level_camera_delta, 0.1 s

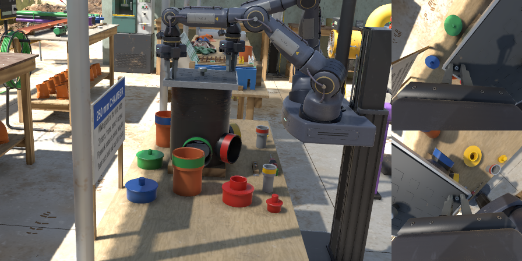R 168 347 2010, 0 100 0, 79 0 61, 17. L -82 347 1790, 1 100 0, 87 -1 49, 17. Base. Camera 1420, 1 30 95, 100 -4 0

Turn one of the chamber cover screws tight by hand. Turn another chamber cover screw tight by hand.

R500500500500449501500 L499500500500444500500 B500500500
